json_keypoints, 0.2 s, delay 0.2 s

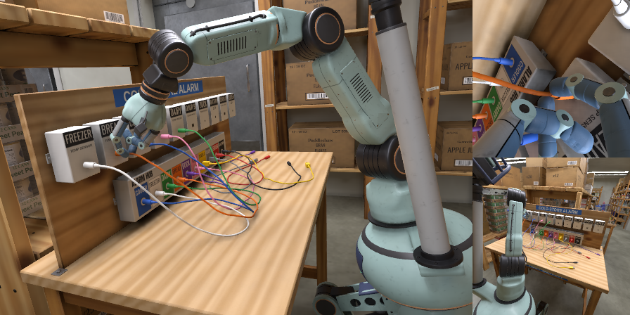R 539 335 217, 58 0 -81, 81 2 58, 17, tips 0 28 100, 11 1 141, -12 1 141. Base. Camera 43 893 371, 37 -89 -26, -93 -36 -8
{"arm": {"points": [469.7, 334.3, 315.2, 524.0, 334.4, 206.5, 554.4, 335.2, 228.2], "thumb": [0.0, 27.7, 99.9], "index": [10.7, 0.6, 140.9], "middle": [-11.6, 0.5, 140.8]}, "base": [0.0, 0.0, 0.000]}

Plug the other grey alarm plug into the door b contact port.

{"arm": {"points": [469.9, 334.2, 315.2, 519.7, 334.2, 203.3, 559.3, 335.2, 231.5], "thumb": [0.0, 26.7, 98.9], "index": [18.4, 9.5, 144.5], "middle": [-18.4, 9.3, 144.1]}, "base": [0.1, 0.0, 0.000]}
